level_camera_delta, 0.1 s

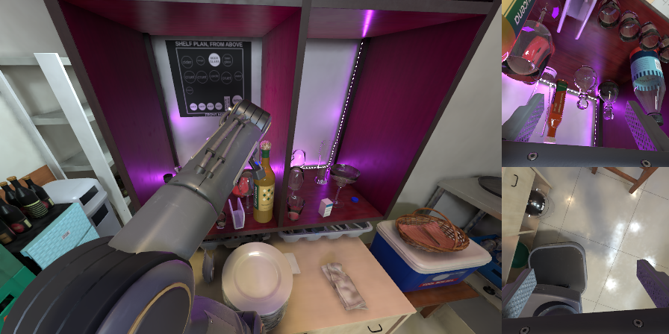R 451 335 -124, 15 99 9, 54 -1 -84, 110. L -74 275 467, -32 80 51, -83 3 -56, 88. Base. Head 58 30. Camera 840, 0 50 87, 100 0 0

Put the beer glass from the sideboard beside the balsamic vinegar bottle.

R500500500 L520481456499497503500 E500500
